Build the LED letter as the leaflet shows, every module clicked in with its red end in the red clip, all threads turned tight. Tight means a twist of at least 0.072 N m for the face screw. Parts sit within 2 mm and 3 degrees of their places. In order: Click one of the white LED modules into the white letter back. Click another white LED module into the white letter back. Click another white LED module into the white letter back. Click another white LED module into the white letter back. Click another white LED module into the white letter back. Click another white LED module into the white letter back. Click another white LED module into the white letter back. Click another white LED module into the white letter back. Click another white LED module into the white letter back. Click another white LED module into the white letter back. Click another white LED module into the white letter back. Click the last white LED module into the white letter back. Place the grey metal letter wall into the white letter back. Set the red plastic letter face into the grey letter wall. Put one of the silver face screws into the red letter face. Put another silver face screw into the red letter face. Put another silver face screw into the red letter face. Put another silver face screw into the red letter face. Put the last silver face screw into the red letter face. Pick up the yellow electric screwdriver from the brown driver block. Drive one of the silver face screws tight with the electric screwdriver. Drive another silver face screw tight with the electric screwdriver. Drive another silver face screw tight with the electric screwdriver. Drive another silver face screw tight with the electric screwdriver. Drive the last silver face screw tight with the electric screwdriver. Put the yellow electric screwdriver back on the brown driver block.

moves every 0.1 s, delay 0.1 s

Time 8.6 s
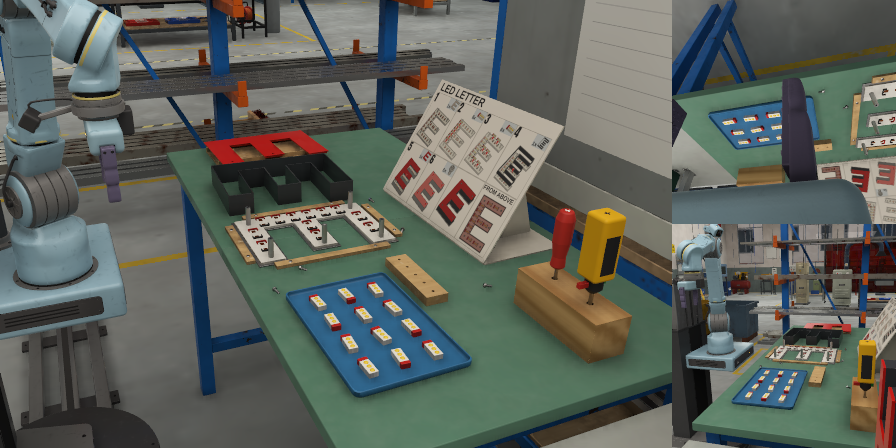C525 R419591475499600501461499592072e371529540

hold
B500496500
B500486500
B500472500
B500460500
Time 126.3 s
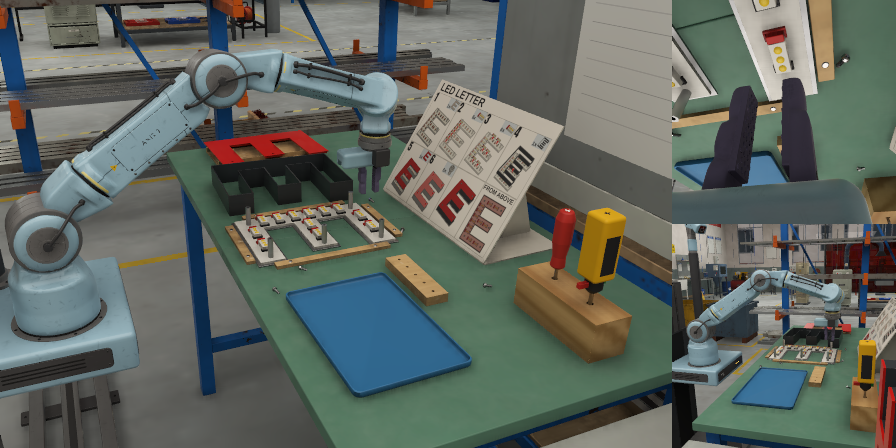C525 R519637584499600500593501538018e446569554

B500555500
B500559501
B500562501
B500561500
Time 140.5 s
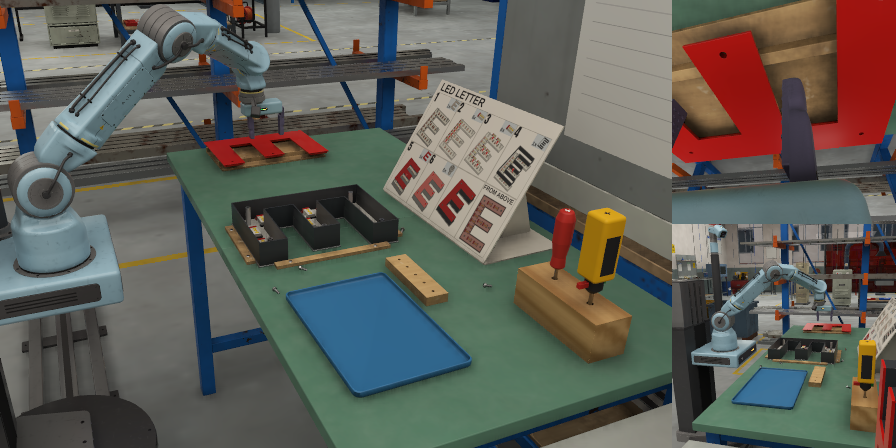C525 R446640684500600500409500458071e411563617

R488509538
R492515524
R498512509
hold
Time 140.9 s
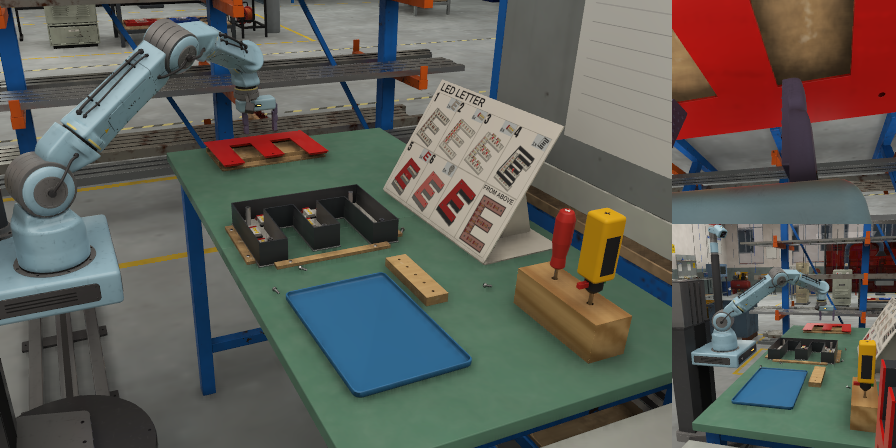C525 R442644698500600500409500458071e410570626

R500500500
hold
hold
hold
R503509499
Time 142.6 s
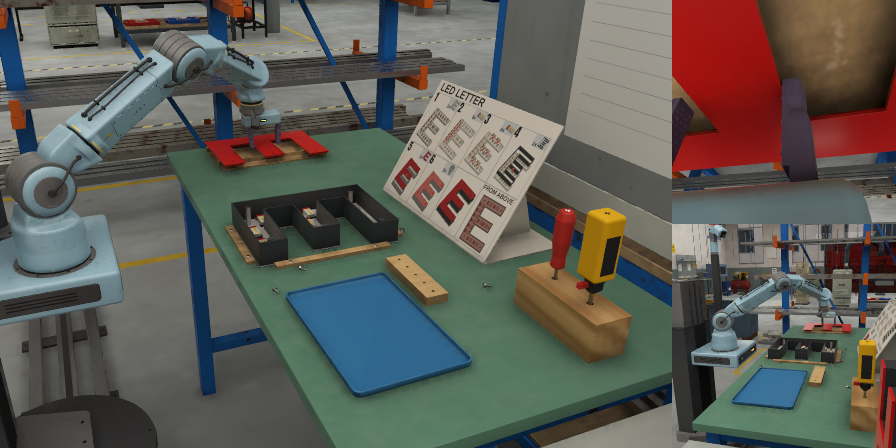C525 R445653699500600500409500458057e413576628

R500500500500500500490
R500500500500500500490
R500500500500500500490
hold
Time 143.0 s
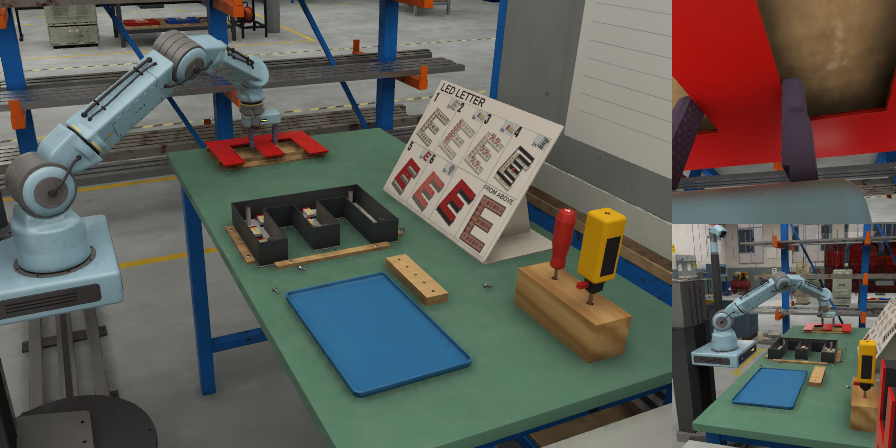C525 R445653699500600500409500458057e413576628

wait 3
R499486500
R500472499
R502459494
R504457486
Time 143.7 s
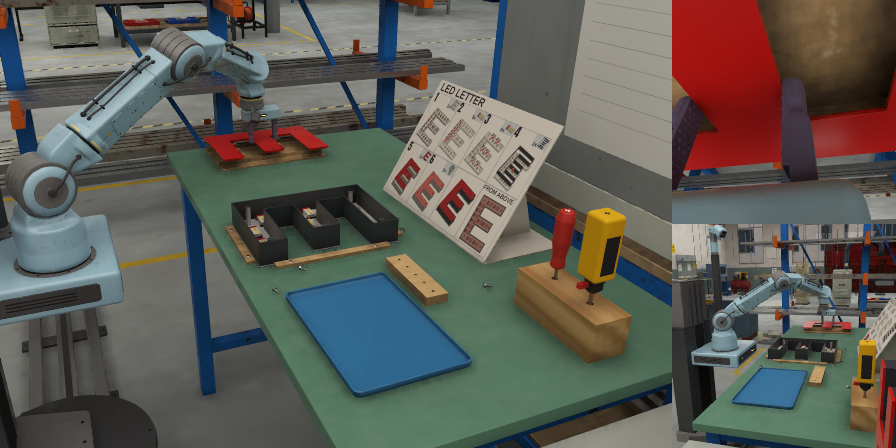C525 R445646698500600500409500458057e411571626

R509470470
R513489455
R516499448e508478459
R515499448500501500500
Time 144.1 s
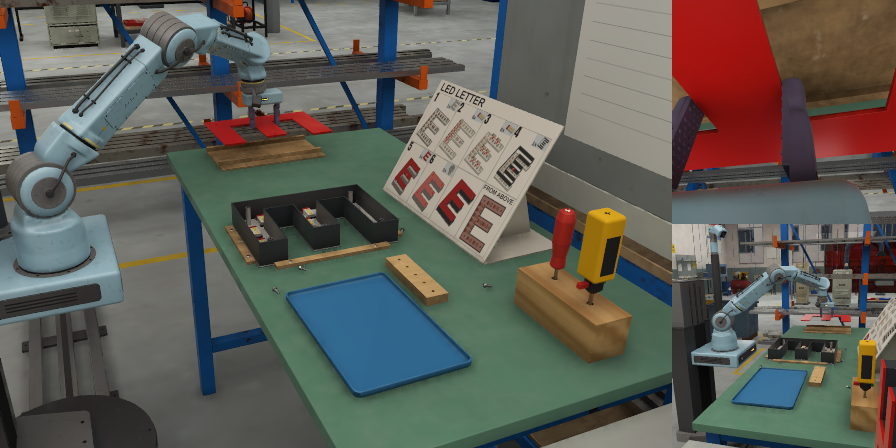C525 R450636681500600500409500458057e412561612

R515499448
R515499448
R515499448
R515499449
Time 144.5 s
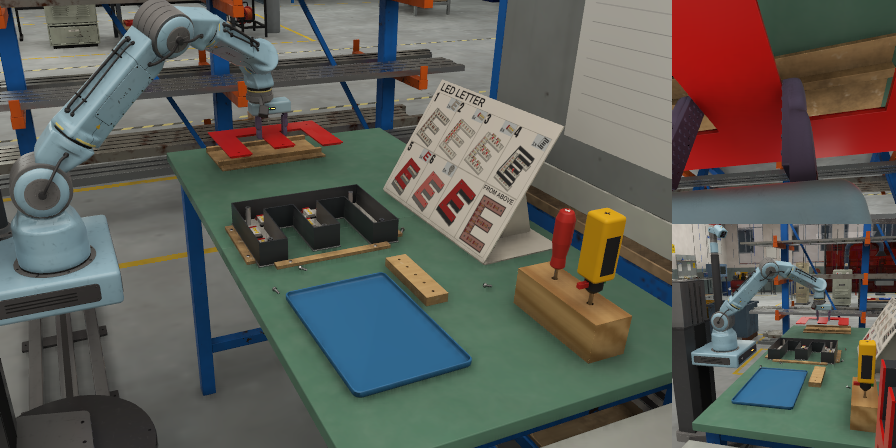C525 R456636658500600500409500459057e412553596

R516499448499501499500
R516499448
R515499449500501500500
R515499448
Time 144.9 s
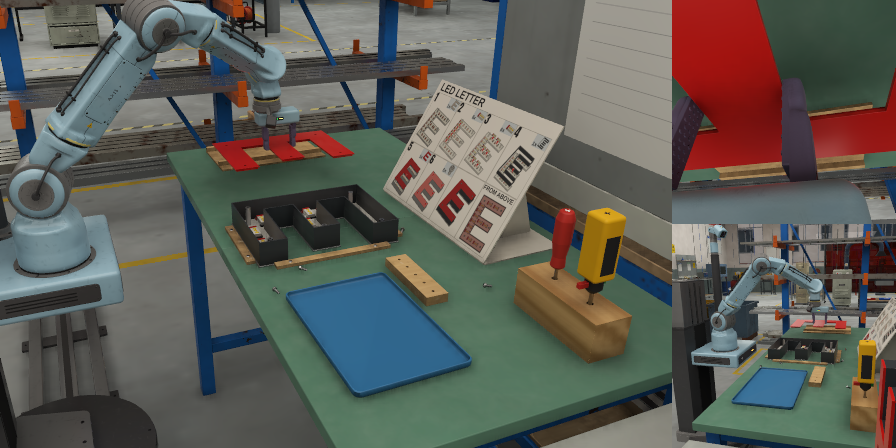C525 R463636636500600500409500460057e411549583

R515499448
R516499448
R516499448
R515499448500501500500
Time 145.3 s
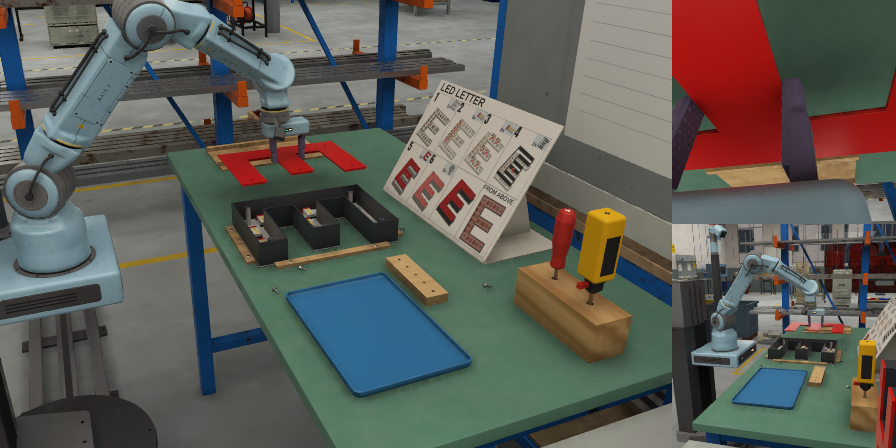C525 R469636616500600500408500460057e410546572

R515499448
R515499448499501499500e500501474
R515499448499501499500
R515499448
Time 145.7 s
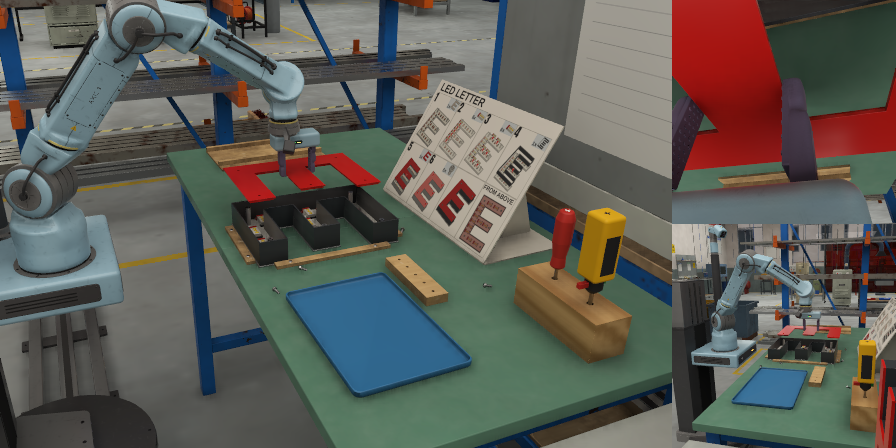C525 R475636593500600500408500461057e410547560

R515500450500501500500
R514504454
R509512469
R503519489
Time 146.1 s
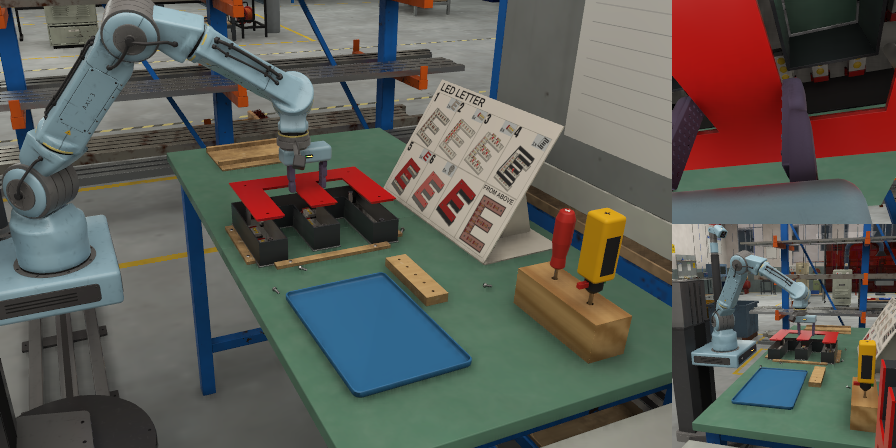C525 R481639571500600500408500462057e412549552

R500514499
hold
hold
hold
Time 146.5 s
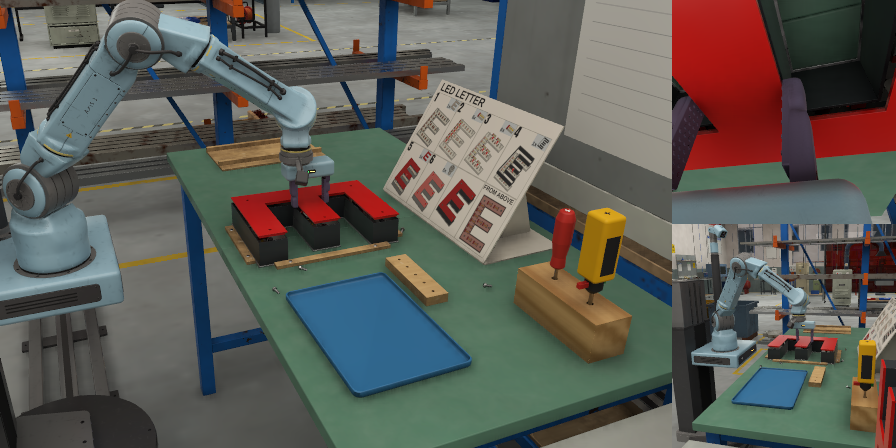C525 R481642571500600500408500462057e413550552

R501501502501500499500
R500502503
R500503502501500499500
R500502501
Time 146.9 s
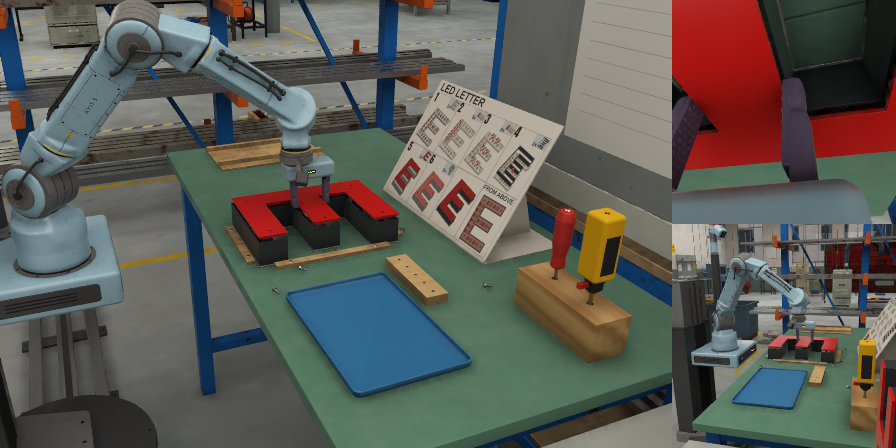C525 R481644572501600501408501462057e413551552

R500502500
R500502501
R500502501
R500502500
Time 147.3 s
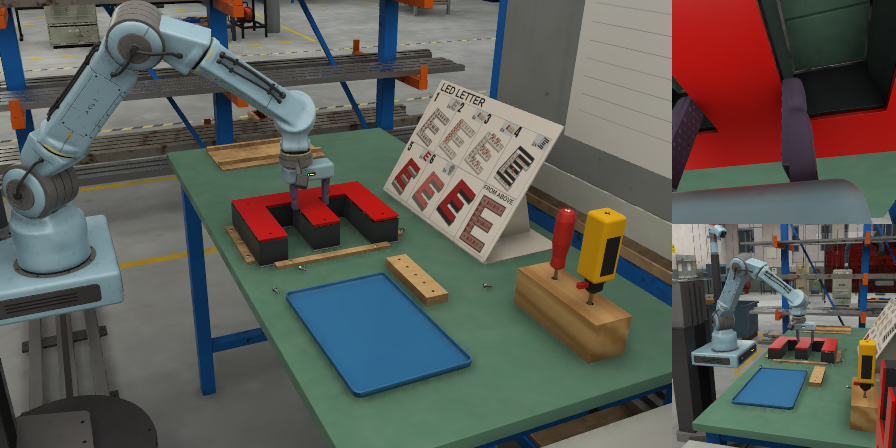C525 R481645572501600501408501462057e414551552

R500501500
hold
R500502500
hold
hold
R500499500
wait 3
R500500500500500500515
hold
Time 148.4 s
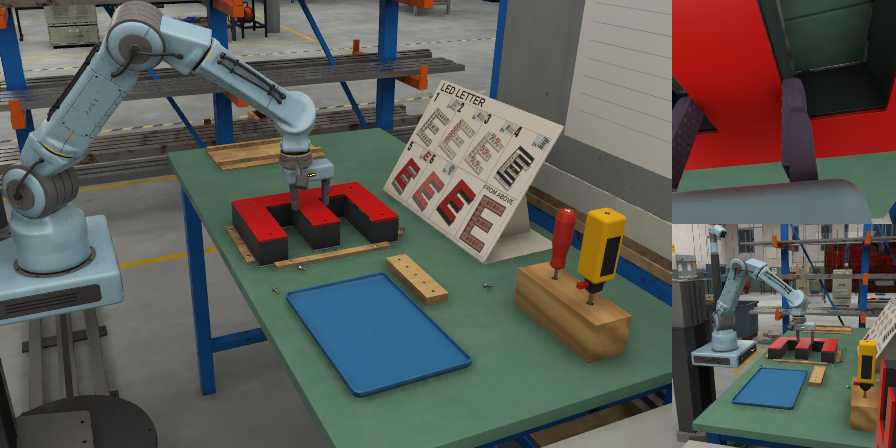C525 R482645572501600501408501462057e414551552

hold
hold
R500501500
R498502499
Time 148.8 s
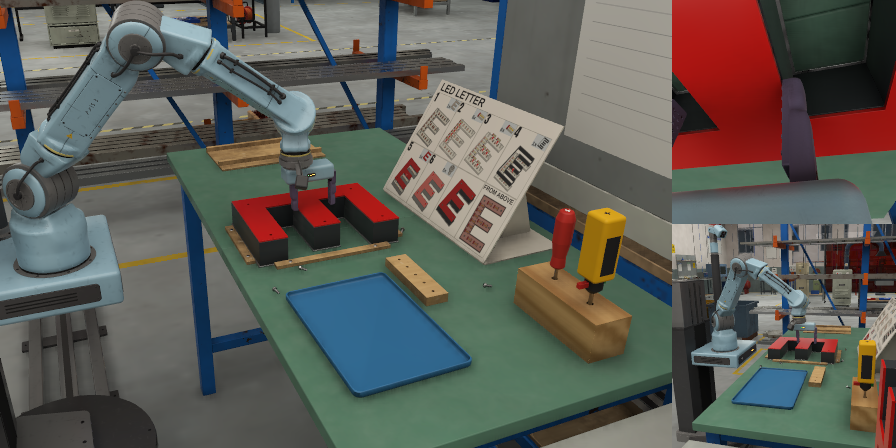C525 R481645572501600501408501462072e414551552

R497503498
hold
hold
hold
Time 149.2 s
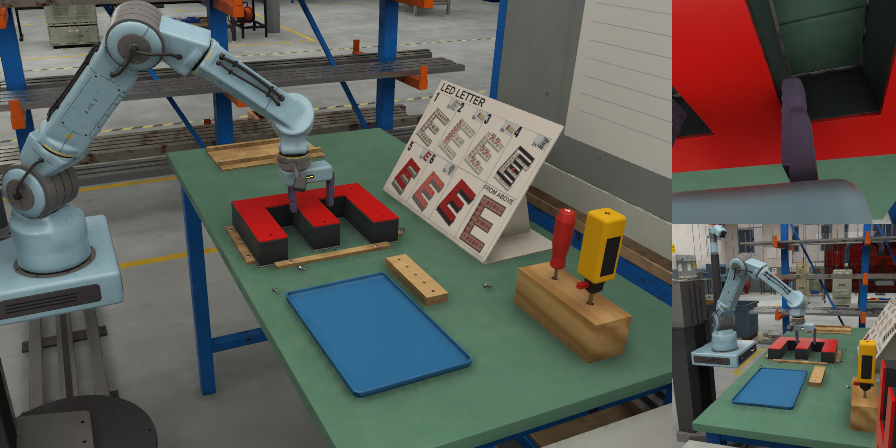C525 R481646571501600501408501462072e414551551

R500498500
R500494500e499494500
R500488500e500488500
R500482500e500482500
R500477500e499478500
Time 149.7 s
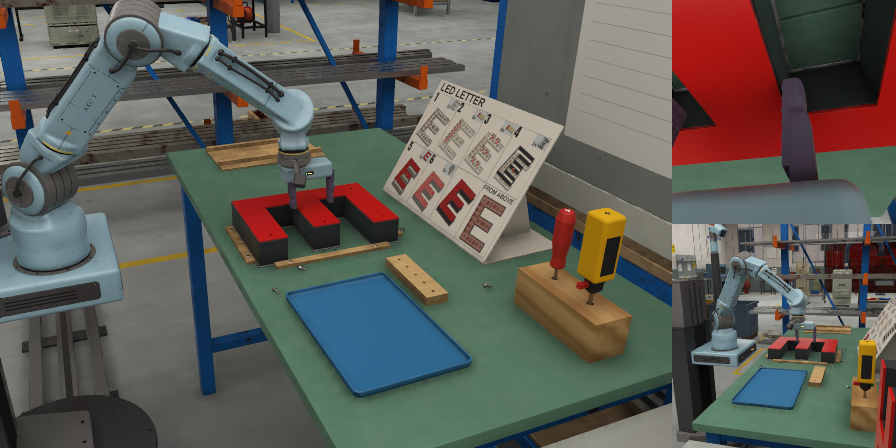C525 R481642571501600501408501462072e413546551

R500474500e498477500
R500477500e499478500
R500478500e499478500
R500478500e500478500
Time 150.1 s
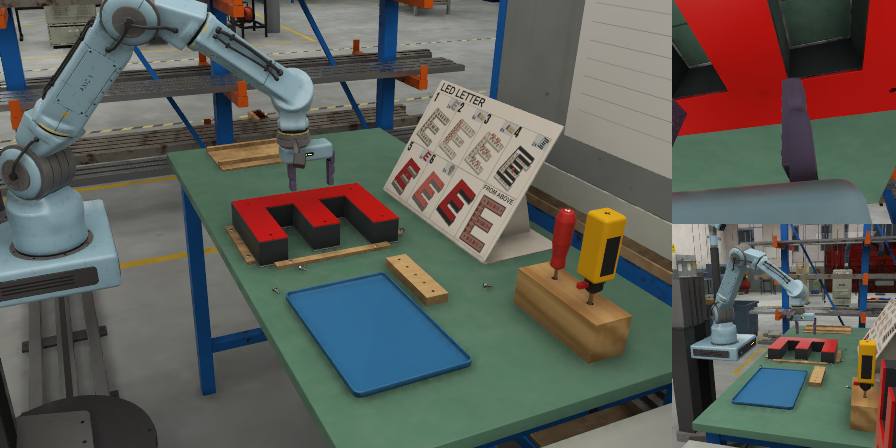C525 R481631571501600501408501462072e413536551

R500479500e500479500
R500481500e500480500
R500480500e500480500
R500479500e500479500
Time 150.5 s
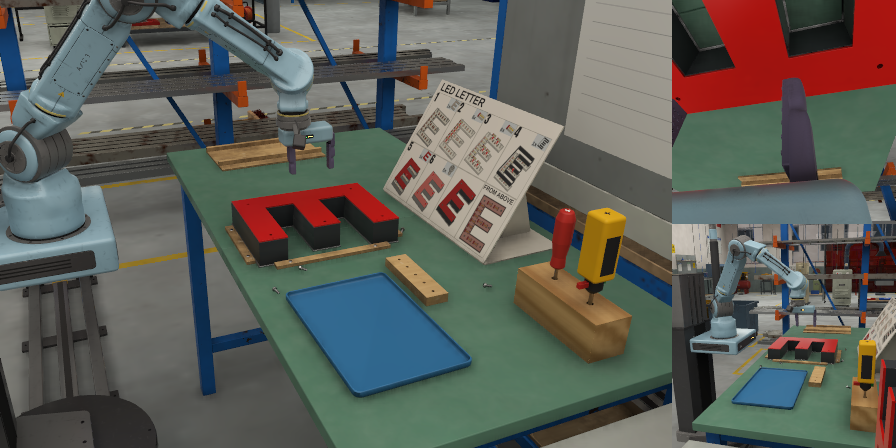C525 R481622571501600501408501462072e413527552

R500480500e500479500
R500481500e500479500
R500483500e501480499
R500488500e502484499
